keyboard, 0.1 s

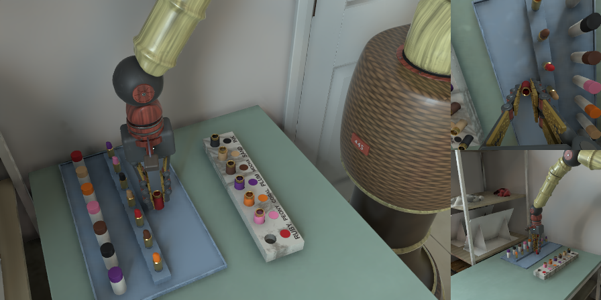R -144 654 592, 0 100 0, -96 0 -27, 20. Base. Camera 1480, 0 67 74, 100 0 0

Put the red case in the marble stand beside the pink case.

> d11 r7 s5 x5
